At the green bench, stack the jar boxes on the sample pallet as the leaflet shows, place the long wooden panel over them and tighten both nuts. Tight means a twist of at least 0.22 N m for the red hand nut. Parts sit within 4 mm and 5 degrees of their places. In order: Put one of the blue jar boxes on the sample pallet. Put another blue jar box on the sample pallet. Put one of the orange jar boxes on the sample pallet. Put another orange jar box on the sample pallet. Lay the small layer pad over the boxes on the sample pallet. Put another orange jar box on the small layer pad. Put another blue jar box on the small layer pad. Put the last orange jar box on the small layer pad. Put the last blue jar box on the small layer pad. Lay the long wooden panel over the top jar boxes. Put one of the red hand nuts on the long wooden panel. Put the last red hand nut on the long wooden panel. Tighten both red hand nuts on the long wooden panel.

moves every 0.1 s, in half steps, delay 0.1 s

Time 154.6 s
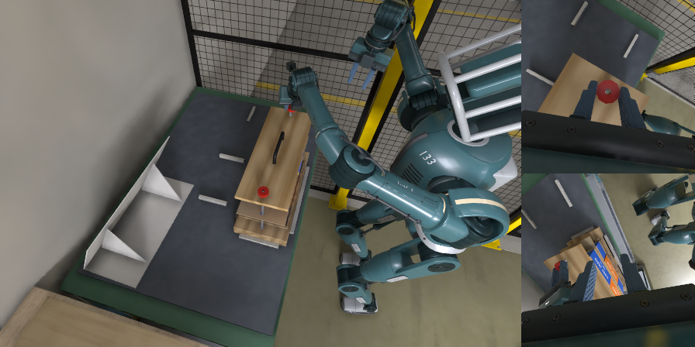C553 R583642447490599506586512450036e622615505 L536673457498587548600501502032e560637360

L500506500
L500506500
L500506500
L500506500
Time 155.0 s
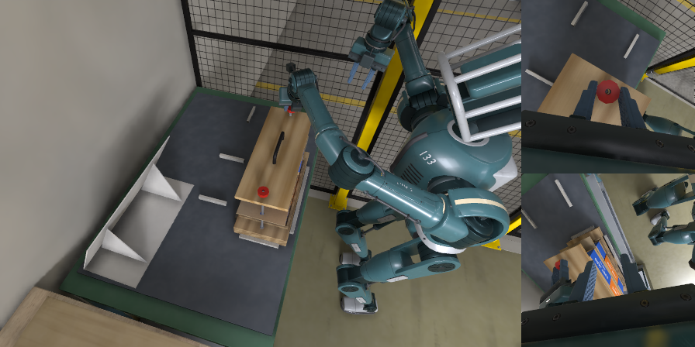C553 R583642447490599506586512450036e622615505 L535675457498587549600501502032e560637360

L500508500
L500506500
hold
hold
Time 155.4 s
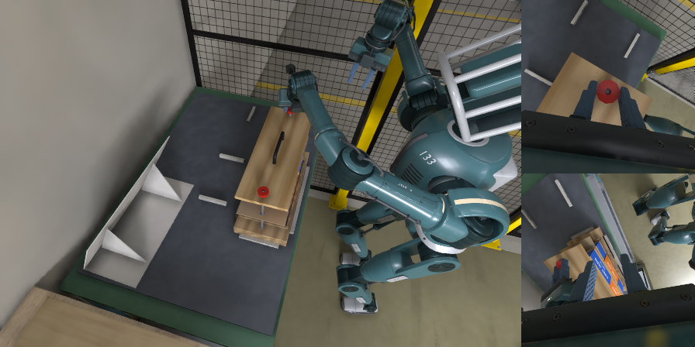C553 R583642447490599506586512450036e622615505 L535676457498587549600501502032e560638360

hold
L500504500
L500506500500500498500
L500506500
L502506500
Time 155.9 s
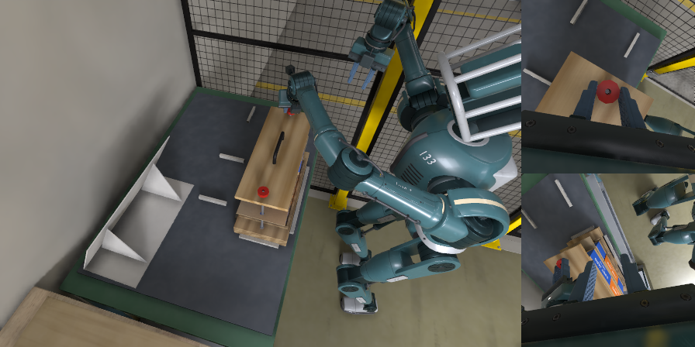C553 R583642447490599506586512450036e622615505 L535677457499587549600500502032e560638360

L502506500
L502506500500500500513
L502504500
hold
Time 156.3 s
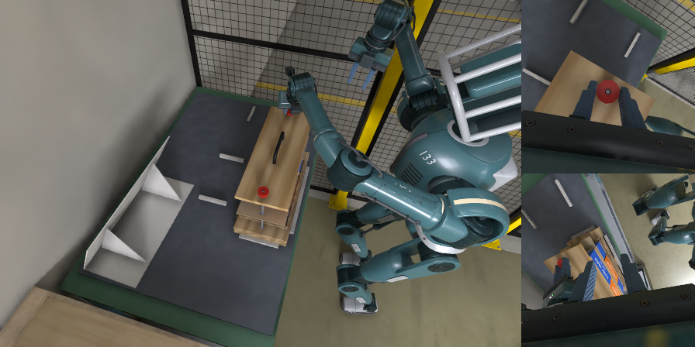C553 R582642447490599506586512450036e622615505 L536678457499587549600500502037e559639360

hold
hold
hold
L500486500
L498472498
